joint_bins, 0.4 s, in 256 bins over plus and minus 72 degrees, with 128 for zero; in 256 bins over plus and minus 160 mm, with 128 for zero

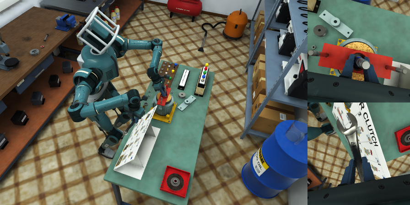R joints 127 64 -109 100 -72 101 -43, 430 -346 1101, 0 0 -100, 98 -20 0, 17. L joints 90 25 -92 106 -120 85 83, 506 51 965, 49 1 -87, 1 -100 -1, 22. Torso joints 384. Base. Camera 737 -1047 2150, -18 63 -76, 95 32 4

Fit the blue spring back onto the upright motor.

128 128 128 128 128 128 128 0 129 128 129 128 129 128 128 77 128 128 128 128
